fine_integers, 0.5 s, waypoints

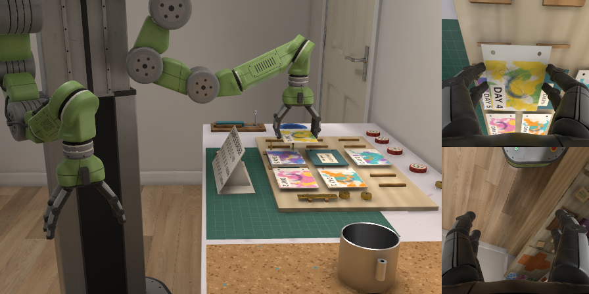R 404 -139 30, 0 0 -100, 0 100 0, 126, tips 18 -74 147, 18 74 147, -18 74 147, -18 -74 147. L 196 561 77, 0 1 -100, 45 90 1, 95, tips 18 56 147, 18 -55 147, -18 -55 147, -18 56 146. Base. Camera 1339 -315 490, -84 45 -31, 47 88 0
40436,-13940,3001,-12,-31411,21,12610,1843,-7385,14667,1842,7367,14673,-1842,7366,14673,-1842,-7366,14673,19552,56147,7656,-7174,-30542,-185,9543,1842,5622,14706,1842,-5521,14658,-1842,-5530,14661,-1842,5587,14635,0,0,0

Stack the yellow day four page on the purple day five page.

40436,-13985,2997,-10,-31424,-14,12610,1843,-7381,14668,1842,7362,14674,-1842,7362,14675,-1842,-7362,14675,22740,49782,6969,-7184,-30579,-5,8097,1842,4959,14768,1842,-4253,14727,-1842,-4238,14735,-1842,4114,14717,-2,-6,0
